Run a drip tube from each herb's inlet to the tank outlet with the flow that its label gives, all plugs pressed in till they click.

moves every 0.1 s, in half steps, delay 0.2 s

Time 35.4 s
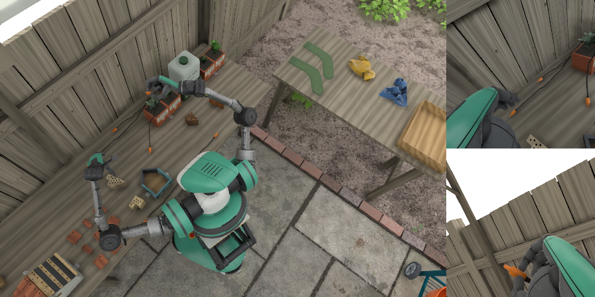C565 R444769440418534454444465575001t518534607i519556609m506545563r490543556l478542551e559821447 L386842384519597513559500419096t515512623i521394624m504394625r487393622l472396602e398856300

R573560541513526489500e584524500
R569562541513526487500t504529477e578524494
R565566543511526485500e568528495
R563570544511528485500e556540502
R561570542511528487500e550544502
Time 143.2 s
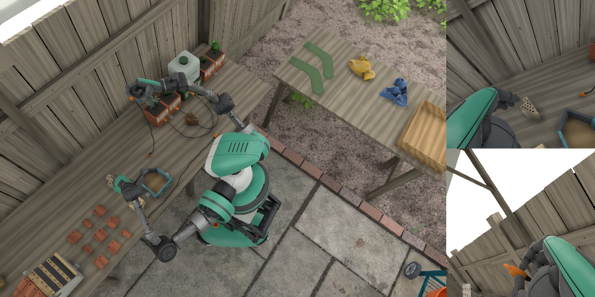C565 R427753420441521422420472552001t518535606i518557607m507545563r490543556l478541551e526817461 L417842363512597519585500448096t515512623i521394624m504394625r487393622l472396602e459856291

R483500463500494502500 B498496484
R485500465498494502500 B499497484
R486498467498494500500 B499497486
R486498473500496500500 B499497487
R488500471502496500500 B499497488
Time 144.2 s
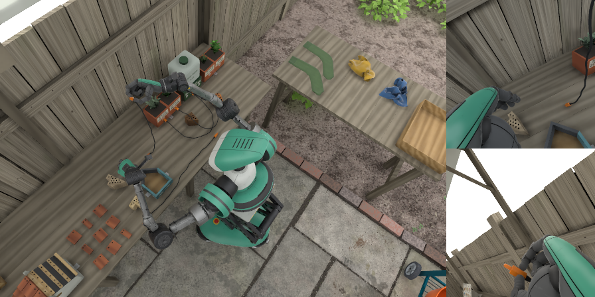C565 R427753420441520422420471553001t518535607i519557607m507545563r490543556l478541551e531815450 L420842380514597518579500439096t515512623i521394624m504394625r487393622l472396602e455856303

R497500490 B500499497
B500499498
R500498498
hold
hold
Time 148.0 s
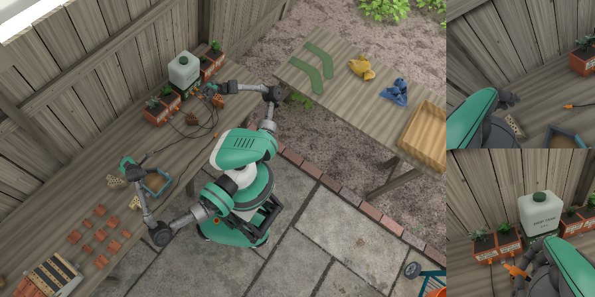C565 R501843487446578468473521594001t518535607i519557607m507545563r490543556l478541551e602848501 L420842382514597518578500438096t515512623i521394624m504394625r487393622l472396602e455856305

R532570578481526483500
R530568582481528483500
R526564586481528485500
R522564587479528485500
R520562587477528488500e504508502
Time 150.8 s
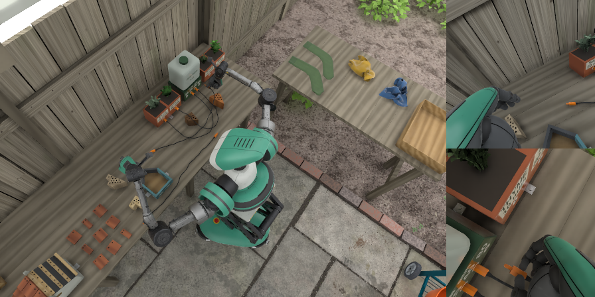C565 R505905550441570460541568560001t518535607i518557608m507545563r490543556l478541551e591862504 L420842382514597517578500438096t515512623i521394624m504394625r487393622l472396602e455856305

R483522513
R492510507
hold
hold
hold
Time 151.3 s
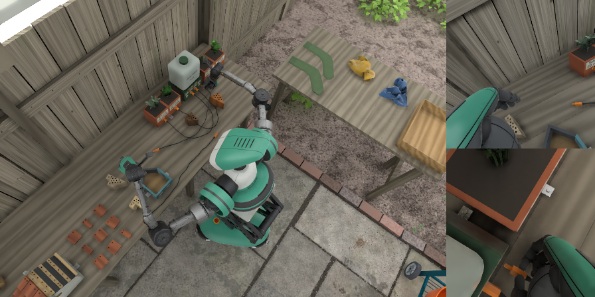C565 R500912554441570460540568561001t518535607i518557608m507545563r490543556l478541551e586864505 L420842382514597517578500438096t515512623i521394624m504394625r487393622l472396602e455856305

hold
hold
R496498500500502500500
R494498500e494492500
R494500502
R494500504
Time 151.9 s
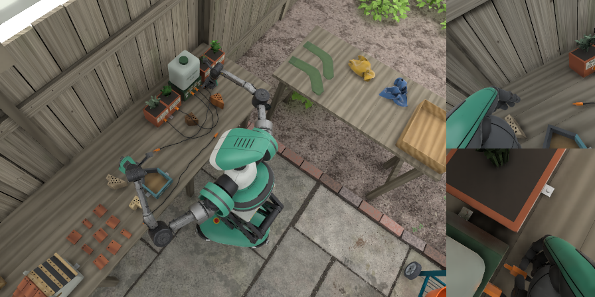C565 R500912554441571461541568561001t518535606i518557608m507545563r490543556l478541551e585863505 L420842382514597517578500438096t515512623i521394624m504394625r487393622l472396602e455856305

R494500504
R494500504
R494500504
R492500505
hold
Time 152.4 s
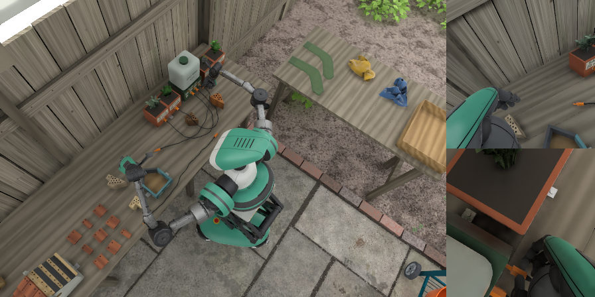C565 R498912556441571461541568561001t518535606i518557608m507545563r490543556l478541551e583863505 L420842382514597517578500438096t515512623i521394624m504394625r487393622l472396602e454856305

hold
R498500502
hold
hold
R494498504
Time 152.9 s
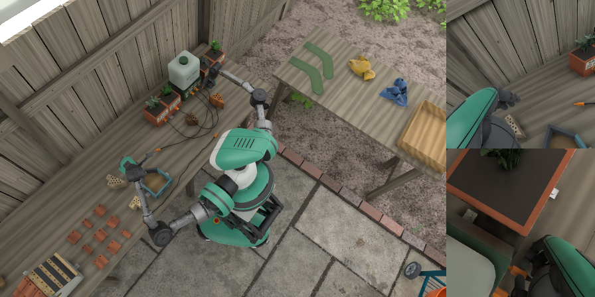C565 R498912556441571461541568561001t517535606i518557608m507545563r490543556l478541551e582863505 L420842382514597518578500438096t515512623i521394624m504394625r487393622l472396602e454856305

R490498507
R488498507
R488500507
hold
R492498503
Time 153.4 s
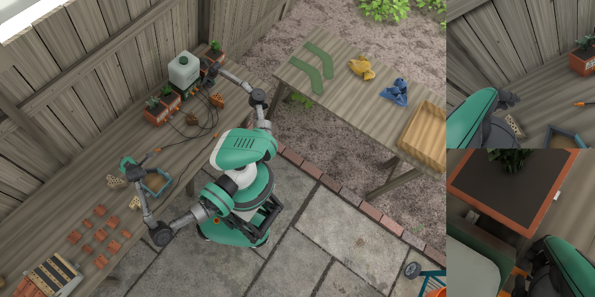C565 R497911557441571461541568561001t517535606i518558608m507545563r490543556l478541551e580863505 L420842382514597518578500438096t515512623i521394624m504394625r487393622l472396602e455856305

hold
hold
R492500505
R492502505
R494500504
R494498506
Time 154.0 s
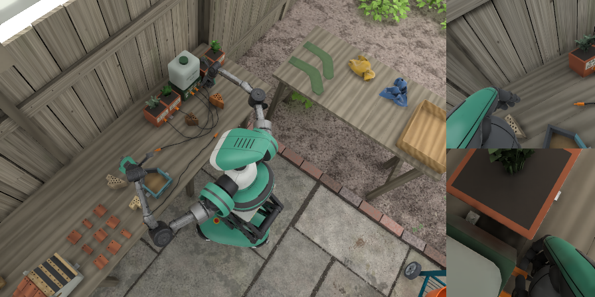C565 R497912557441571461541568561001t516535606i518558608m507545563r490543556l478541551e579863505 L420842382514597518578500438096t515512623i521394624m504394625r487393622l472396602e455856305

R494496504
R492494503
R492496501
R490498499
R492500501
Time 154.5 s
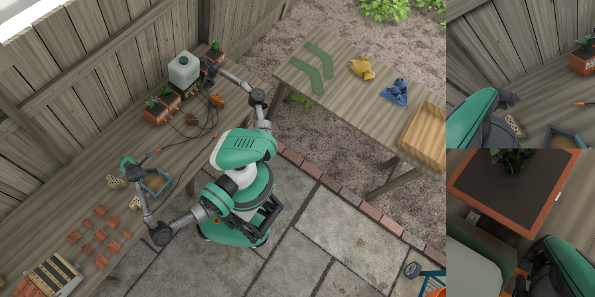C565 R496911557441571461541568561001t516536606i518558608m507545563r490543556l478541551e579863505 L420842382514597517578500438096t515512623i521394624m504394625r487393622l472396602e454856305

R494500502
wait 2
R494498502
hold
Rt503521486i505477483
R496498500t501508496i502491495
R498498498t500499500i500501500
R498498498
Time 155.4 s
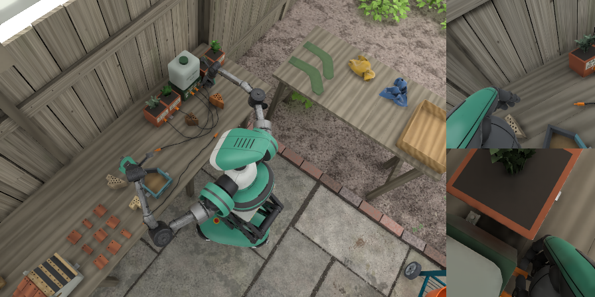C565 R496911557441571461541568561001t516535606i519558608m507545563r490543556l478541551e579863505 L420842382514597518578500438096t515512623i521394624m504394625r487393622l472396602e455856305

R500498498t500498500i499502500
R504500494t500497500i499502500
R509500491t500495500i499504500
R517502487t500497500i499504500
R521502484m500499502r500499501l500499501
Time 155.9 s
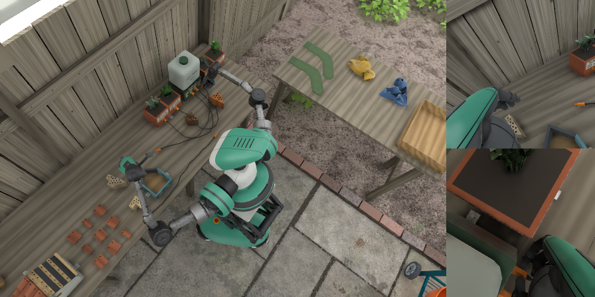C565 R497912556441571461541568561006t516532606i518561609m507545563r490543556l478541551e581863505 L420842382514597517579500438096t515512623i521394624m504394625r487393622l472396602e454856305

R517502487t501500500i500501499m500499505r500499502l501498503
R509500491m500498507r500498506l501498505
R504500496m500499507r500499504
Rm500500506r500497504
Rr500499505l500501503
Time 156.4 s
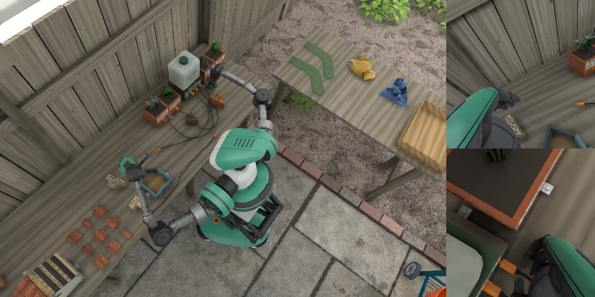C565 R500912553441571461541568561008t517530606i518564608m507543570r490541561l479539555e587863505 L420842382514597517578500438096t515512623i521394624m504394625r487393622l472396602e455856305

Rt501501500m499500503l500500504
Rt501503500i500497500
Rt501505500i501495500
Rr500500501
Ri501495500
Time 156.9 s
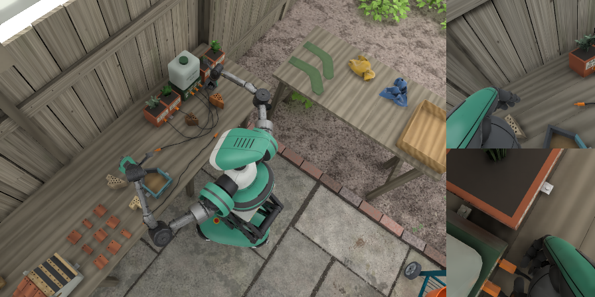C565 R500912553441571461541568561005t518533606i518562608m506543574r490540566l478539559e587863505 L420842382514597517578500438096t515512623i521394624m504394625r487393622l472396602e455856305

Ri500495500
Rt500501500i500495500
Rt499502500i500495500
Rt500503500i501495500
Rt500503500i501495499
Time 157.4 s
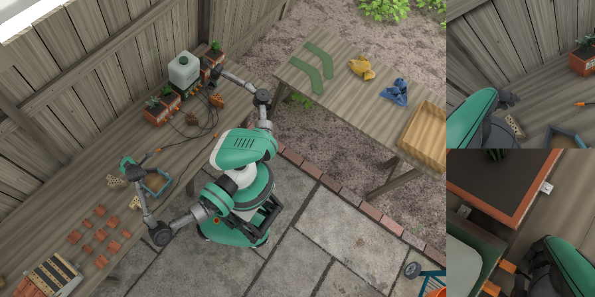C565 R500912553441571461541568561000t518536606i519555608m506543574r490540566l478539560e587863505 L420842382514597517578500438096t515512623i521394624m504394625r487393622l472396602e454856305

Rt500501499i500497498
Rt501504498i501495497m500501499r500500498l501500499
Rm500500498l501500498
Rm500500497r500500497
Rr500501498l500500498
Rr500501498
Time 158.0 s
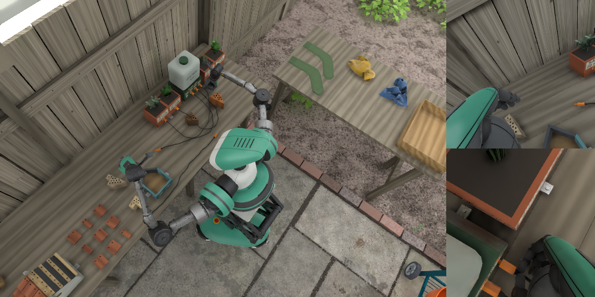C565 R501912553441571461541568561000t518537606i519553608m506543573r490540565l479539558e587863505 L420842382514597517578500438096t515512623i521394624m504394625r487393622l472396602e454856305

Rt500504498i500495497m500501499
R498496504t501505497i501494496m500501498r500500499l500501499
R495494508t500504498i500495497r500500499
R487492509
R477492510
R473492510t502506497i502493496
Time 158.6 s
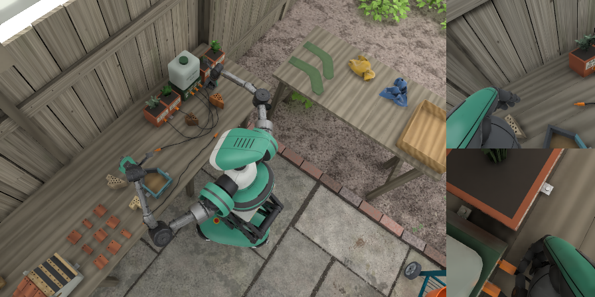C565 R500912554441571461541568561000t516537606i519553608m506544569r490541562l478540556e585863505 L420842382514597518578500438096t515512623i521394624m504394625r487393622l472396602e454856305

R473490510
R476492508t502507497i502491495m500500499r500501499l501500499
hold
Rt501507496i501489493m500500498r500501498l500500498
hold
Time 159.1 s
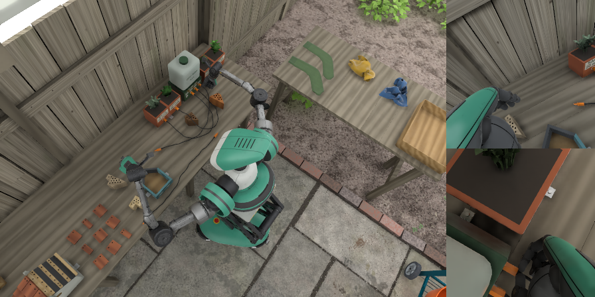C565 R499911555442571461542568560000t517538606i519555610m506544569r490541561l479540556e582863505 L421842382514597518578500438096t515512623i521394624m504394625r487393622l472396602e455856305

R478494504t501506497i501491495
R486492499t499502499i499496498m500500501r500500501l500500501
R493492492t498500500i498500500
R497494488t500498500i500501500l501500501
R499492488t500497501i500502500
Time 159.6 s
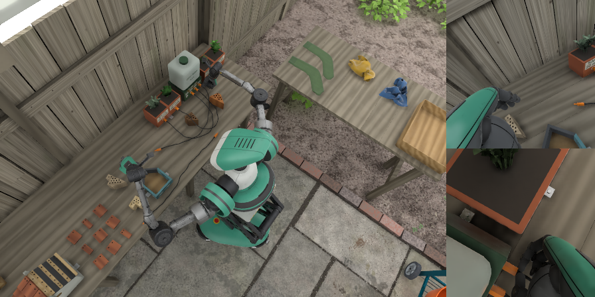C565 R499911555441571461542568560000t517538606i519556610m506544568r490542560l478540554e584863505 L421842382514597517578500438096t515512623i521394624m504394625r487393622l472396602e455856305

R509476485t500496500i500502499
R518454477t500494500i499505498m500500501r500499501l500500501
R521430460502496500500t500489500i499508496m500500503r500500502l500500502
R520420444506492496500t500489501i499509497m500499504r500500502
R503430428508488493500t500493501i499506499m500500504r500500502l500500502
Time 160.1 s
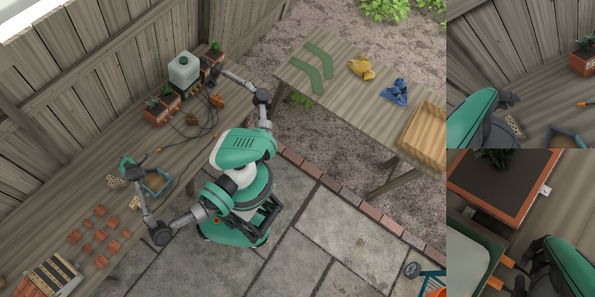C565 R501904551441570461541568561005t517533606i518563609m506544569r490541562l479540556e590860505 L420842383514597517579500438096t515512623i521394624m504394625r487393622l472396602e454856305

R482446415511482491500t500497500m500500503r500500502l500500502
R463466406513478491500e488478499
R451480405515476491500i500499500r500500502
R445490406515476491500r500499501l500499501
R443498406515476491500
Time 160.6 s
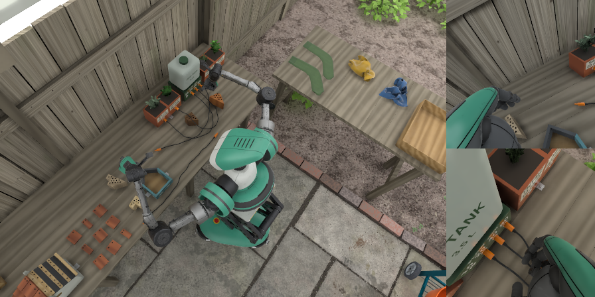C565 R497890530451578461535559573018t517524606i517570607m506544574r490541565l478540558e590855504 L420842383514597517578500438096t515512623i521394624m504394625r487393622l472396602e455856305

R441500408516476493500r500499501
R439500408518476495500
R439498408518476495500e437480490
R441498406518476497500
R441498408518476497500
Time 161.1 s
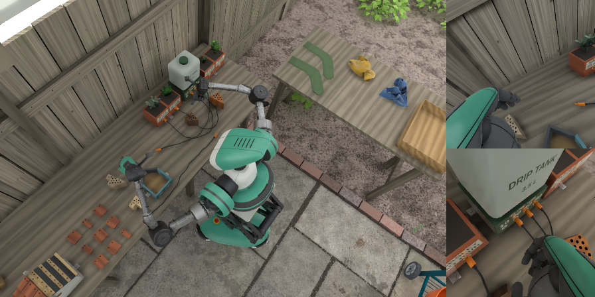C565 R482890506466587464521544587017t517524606i517569607m506544574r490540566l478539559e575852503 L420842383514597517578500438096t515512623i521394624m504394625r487393622l472396602e455856305

R441498408518476497500
R441498408518476499500
R441500406518476501500
R441500408518476501500
R441500408518476501500
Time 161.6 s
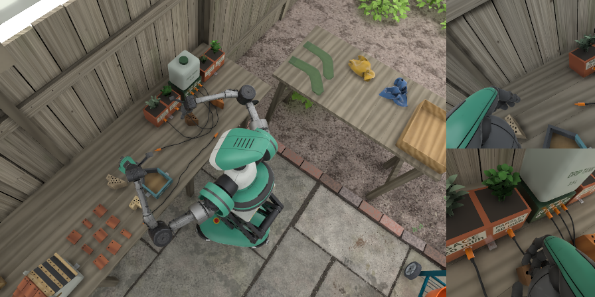C565 R466890483476593473502528596017t517524606i517569607m506544574r490540566l478539559e555848497 L420842382514597517578500438096t515512623i521394624m504394625r487393622l472396602e454856305

R441500408518476503500
R441504408518476503500
R441514410518476505500
R446530414516478505500
R453552427514480505500
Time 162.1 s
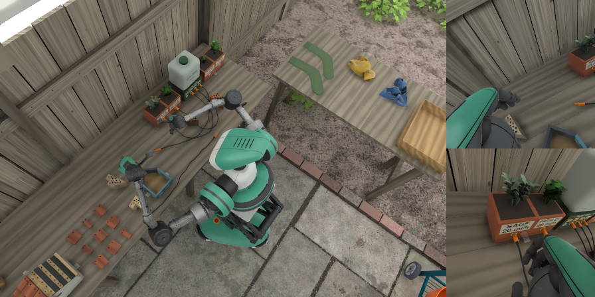C565 R449891459480597485481511597017t517524606i517569607m506544574r490540566l478539559e535845483 L420842382514597517578500438096t515512623i521394624m504394625r487393622l472396602e454856305

R464570442510484505500
R477578464506490504500
R491574485
R498558496
R502540500
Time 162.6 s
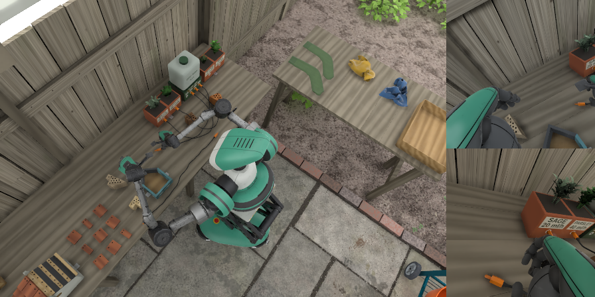C565 R439907444479598493467500594017t517524606i517569607m506544574r490540566l478539559e526852474 L420842382514597517578500438096t515512623i521394624m504394625r487393622l472396602e454856305

R502520500
hold
R500500500
hold
R498502500
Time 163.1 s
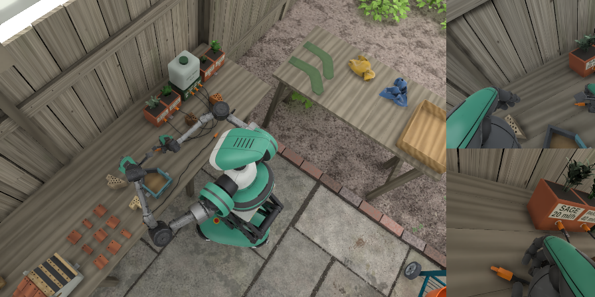C565 R439914444479597492467500594017t517524606i517569607m506544574r490540566l478539559e525854474 L420842382514597517578500438096t515512623i521394624m504394625r487393622l472396602e454856305

R489512493500496500500
R479522487500494500500
R481526487
R489522493
R496516496
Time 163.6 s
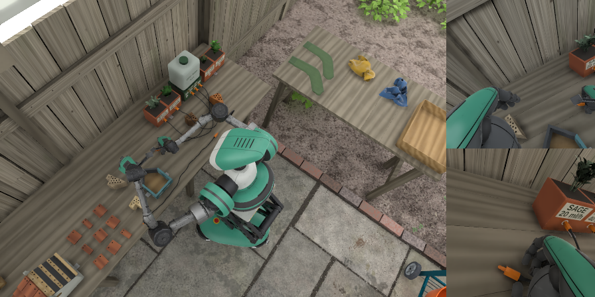C565 R435918442479598492464500593017t517524606i517569607m506544574r490540566l478539559e523857471 L420842382514597517578500438096t515512623i521394624m504394625r487393622l472396602e454856305

R498510500
R500504500
R502502500500498500500
hold
hold
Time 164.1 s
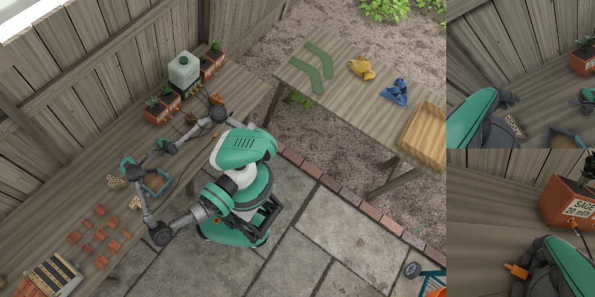C565 R435921442479597492464500593017t517524606i517569607m506544574r490540566l478539559e522858471 L420842382514597518578500438096t515512623i521394624m504394625r487393622l472396602e454856305

R500498500t500505501i500496501
R500496500
Rt500504500i500495500
Rt500502500i501495500
Rt500502500i501495500
Rt500502500i501495500
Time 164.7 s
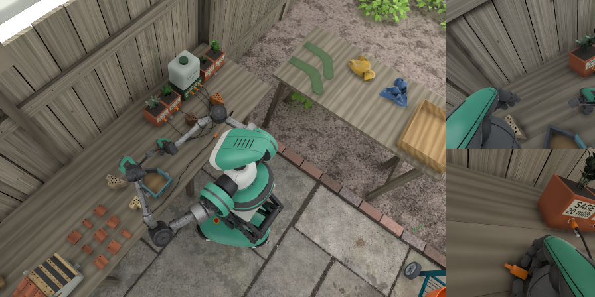C565 R435920442479597492463500593011t517529607i517565608m506544574r490540566l478539559e523858471 L420842382514597517578500438096t515512623i521394624m504394625r487393622l472396602e454856305

Rt500503500i500495500
Rt500503500i500495500
Rt500503500i500495500
Rt501504497i501495497r500500499
Rt502515491i503485490m500500498r500500497l501500498
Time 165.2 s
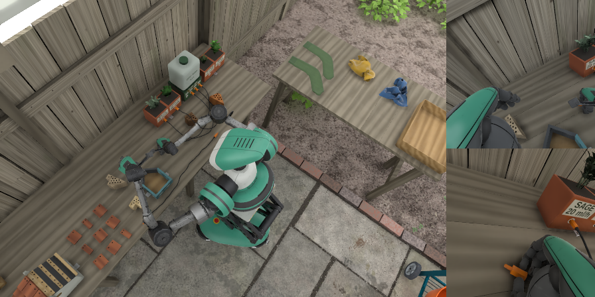C565 R435920442479597492463500593004t517532607i518558609m506544574r490540566l478539559e523858471 L420842382514597517578500438096t515512623i521394624m504394625r487393622l472396602e454856305

Rt504525483i506477481m500500497
R500494500t504527482i506476480m500500497r500500497l501501497
R502488500t504528481i506474480m500500497r500500497
R506472502i506474479m500500497l501500498
R512454505m500500497r500500497l500500498
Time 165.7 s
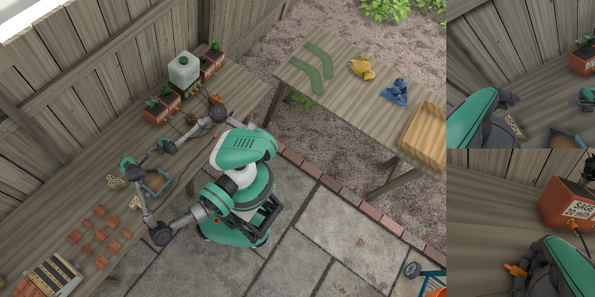C565 R435919442479597492463500593001t518535605i518557608m506544570r490540562l479540556e523857471 L420842382514597517578500438096t515512623i521394624m504394625r487393622l472396602e454856305

R525428510i507473477m500500497r500500497l500500498
R535408516
R543400519m500500497r500501497l500501498
R548404521
R541422517m500500497l500501498
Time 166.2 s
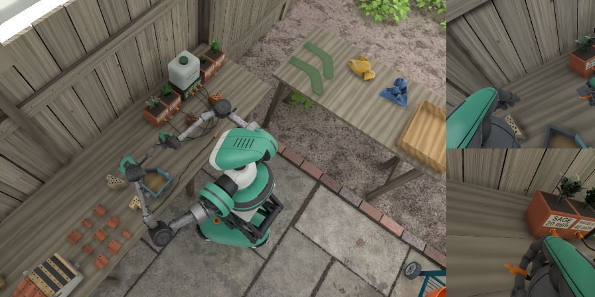C565 R442900445479597492464500593000t518536606i518558608m506544566r491540559l479540554e529847477 L420842382514597518578500438096t515512623i521394624m504394625r487393622l472396602e454856305

R529444512m500501498r499501499l500501498
R515470507
hold
Rt503525481r500501499
hold
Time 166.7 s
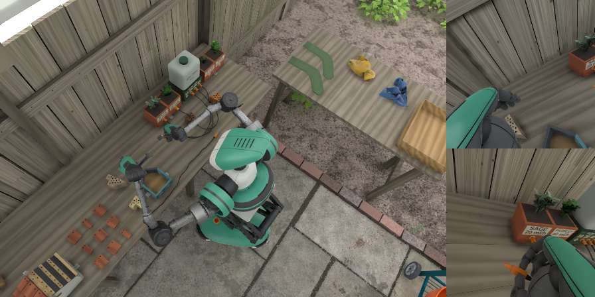C565 R448887447479597491464501593001t518536606i518558608m506545563r490542557l478542551e535842481 L420842382514597517578500438096t515512623i521394624m504394625r487393622l472396602e454856305

R502500500 B500499500
B498491502
B496477505
B493462507
B492454509
B491453509
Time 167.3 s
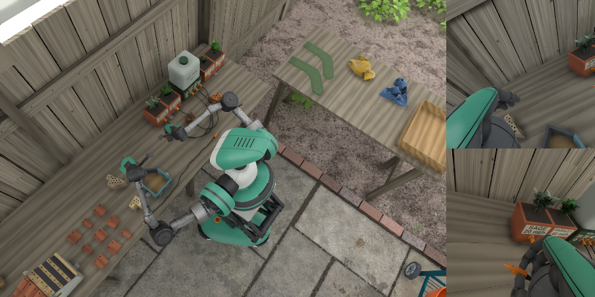C565 R450888448480598492463500593001t518536606i518558608m506545563r490542556l478542551e537842484 L422843383515597518579499439096t515512623i521394624m504394625r487393622l472396602e458856307

B493460508
B495473505
hold
Rt503525482i507472476r500501500
hold
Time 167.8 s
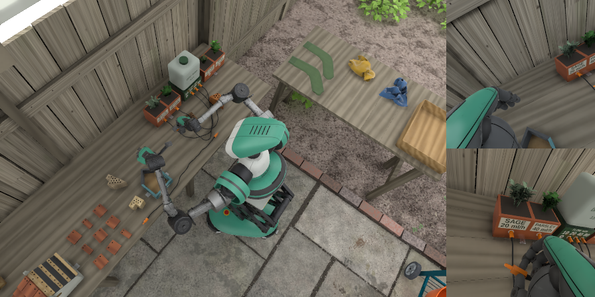C565 R466887462479597490460501592001t518536606i518558608m506545563r490542556l478542551e551842498 L440842396513598518581500441096t515512623i521394624m504394625r487393622l472396602e477856319

hold
hold
hold
hold
hold
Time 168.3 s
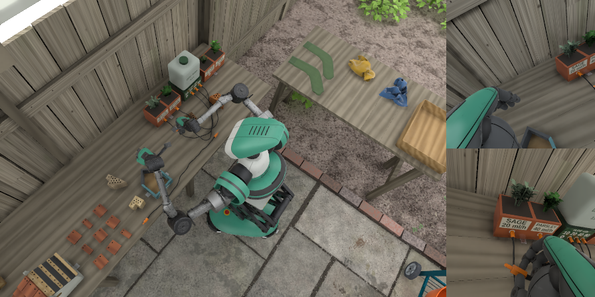C565 R465888461480597491460501592000t518536606i518558608m506545563r490543556l478542551e550842497 L439842395514597518581500441096t515512623i521394624m504394625r487393622l472396602e476856318

hold
hold
R504498502
R519488513500504500500
R540478527500508500500
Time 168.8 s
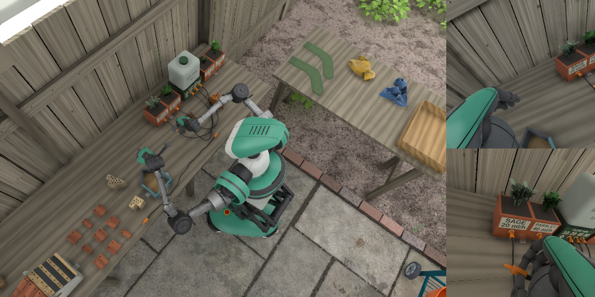C565 R465888461480597491460501592000t518536606i518558608m506545563r490543556l478542551e550842497 L439842395514597518581500441096t515512623i521394624m504394625r487393622l472396602e476856318

R563466544498512500500
R578458553498516498500t503525483i507472475
R584454558498518498500
R586454558500518498500e577472539
R586458560500518498500e585468534
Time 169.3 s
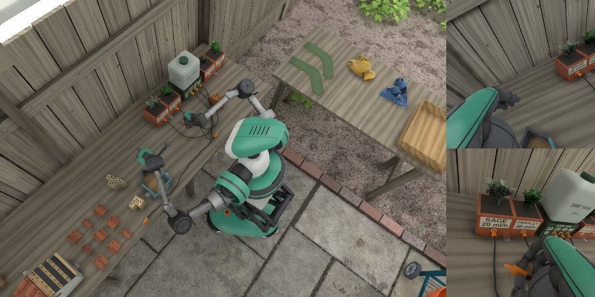C565 R480880470479597492470502595000t518536606i518558608m506545563r490543556l478542551e563838507 L439842395514597518581500441096t515512623i521394624m504394625r487393622l472396602e476856318

R587464562498518498500e592466528
R587470564498518498500e598472525
R589476566498518496500e594490523
R589484568498520496500
R587492570498520498500
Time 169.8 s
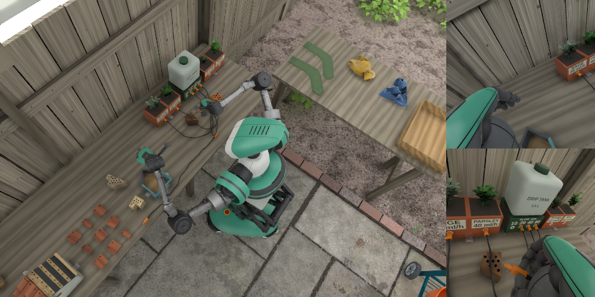C565 R503871486477597493486503599001t518536606i518558608m506545563r490543556l478542551e588832514 L439842395514597518581500441096t515512623i521394624m504394625r487393622l472396602e476856318

R585502572498518498500
R585510574500518498500
R584516576500518498500
R580522577498520498500
R574526579498520498500
